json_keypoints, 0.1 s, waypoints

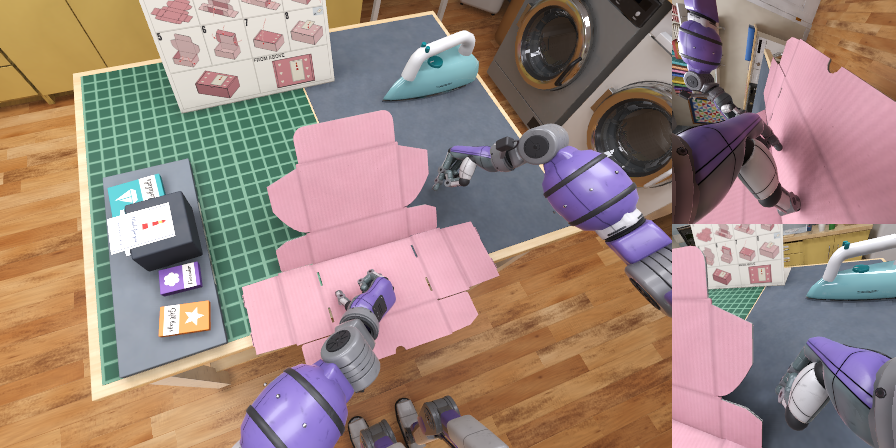R 536 -158 54, -24 60 -76, 95 -2 -32, 0, tips 21 44 80, 18 47 124, 6 44 74, -10 40 66. L 382 85 13, 64 11 -76, -18 98 -1, 47, tips 11 -4 124, 12 -88 125, 6 -44 73, -10 -40 65. Base. Camera 222 236 719, 40 -19 -90, -32 -95 6
{"right": {"points": [565.7, -230.2, 145.0, 526.9, -157.9, 57.0, 545.9, -158.2, 50.6], "thumb": [21.4, 43.9, 80.3], "index": [17.7, 47.4, 124.4], "middle": [6.4, 43.7, 74.5], "ring": [-10.2, 39.9, 66.0]}, "left": {"points": [305.0, 71.8, 103.6, 376.1, 117.9, 12.3, 388.1, 52.0, 12.9], "thumb": [10.7, -4.0, 124.0], "index": [12.4, -88.5, 125.3], "middle": [6.3, -43.6, 72.7], "ring": [-10.0, -40.5, 65.0]}, "base": [0.0, 0.0, 0.000]}

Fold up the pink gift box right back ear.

{"right": {"points": [551.7, -215.2, 129.9, 512.8, -142.8, 41.8, 531.7, -143.2, 35.4], "thumb": [21.4, 44.5, 80.6], "index": [17.4, 47.7, 124.1], "middle": [6.2, 43.4, 74.9], "ring": [-9.9, 39.9, 66.9]}, "left": {"points": [315.6, 73.0, 106.2, 375.9, 120.9, 7.7, 389.2, 51.5, 7.4], "thumb": [14.7, -1.3, 124.1], "index": [14.5, -92.1, 125.4], "middle": [6.3, -43.6, 72.6], "ring": [-10.0, -40.4, 63.3]}, "base": [0.0, -0.3, 0.000]}
